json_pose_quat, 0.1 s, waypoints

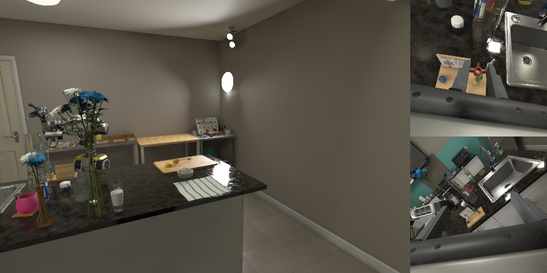R 243 -311 453, 88 40 -25, 28 -86 -42, 110. L 511 107 254, 66 38 -65, 50 -87 0, 30. Base. Camera 1918 1492 608, -97 -15 -18, -15 99 -1
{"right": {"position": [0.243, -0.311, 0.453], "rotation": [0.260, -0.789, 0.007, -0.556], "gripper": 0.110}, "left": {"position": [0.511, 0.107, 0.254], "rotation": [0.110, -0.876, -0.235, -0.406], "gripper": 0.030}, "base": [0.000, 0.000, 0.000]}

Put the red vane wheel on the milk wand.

{"right": {"position": [0.242, -0.312, 0.453]}, "left": {"position": [0.520, 0.090, 0.275], "rotation": [0.075, -0.893, -0.161, -0.415], "gripper": 0.025}}
